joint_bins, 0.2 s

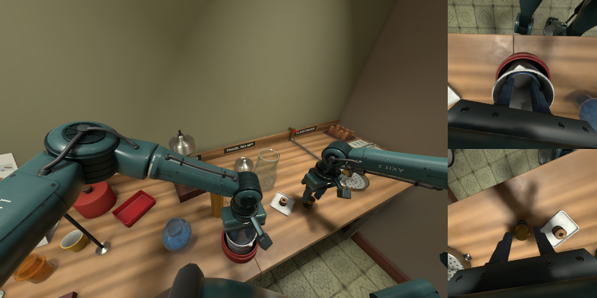R joints 87 79 -105 108 -96 73 -155, 389 -404 858, 1 0 -100, -8 100 0, 46. L joints 95 -8 -112 95 94 -67 101, 316 -108 855, -1 0 -100, 0 100 0, 33. Torso joints 388. Base. Camera 115 -17 1332, 79 -16 -59, -19 -98 0

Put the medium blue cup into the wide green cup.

127 128 128 128 128 127 128 106 128 128 128 128 128 128 128 81 128 128 128 128
